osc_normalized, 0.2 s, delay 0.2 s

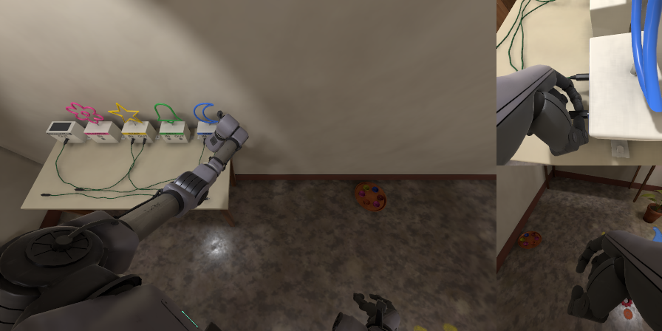R 332 -324 139, 31 33 -89, 39 -90 -19, 10, tips 15 29 109, 22 64 110, 5 44 74, -11 40 66, -27 38 60. L 532 472 30, 37 13 -92, 84 -48 27, 0, tips 15 -36 108, 22 -55 108, 5 -45 62, -12 -44 55, -28 -40 51. Base. Head 36 64. Camera 210 36 831, 35 26 -90, 59 -81 0

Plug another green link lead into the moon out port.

[0.000, 0.000, 0.000, 0.000, 0.000, 0.000, 0.80, 0.000, 0.000, 0.000, 0.000, 0.000, 0.000, 0.000, 0.000, 0.000, 0.000, 0.000, 0.000, 0.000, 0.000, 0.000, 0.032, 0.016, 0.012, 0.003, -0.003, 0.071, 1.00, 0.000, 0.000, 0.000, 0.000, 0.000, 0.000, 0.000, 0.000, 0.000, 0.000, 0.000, 0.000, 0.000, 0.000, 0.000, 0.000, 0.000, 0.000, 0.000, 0.000]
